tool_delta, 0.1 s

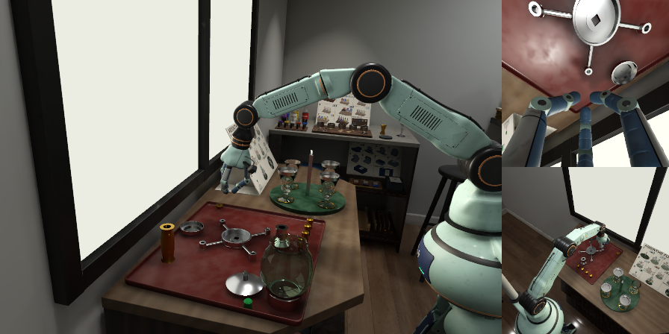R -51 426 1087, -20 98 9, -98 -19 -8, 18, tips 0 -17 146, 14 8 146, -15 9 146. Base. Camera 562, 1 31 95, 100 -4 0

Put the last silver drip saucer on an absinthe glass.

R521520515498498482494t500499501i502501501m499500501 B500500500
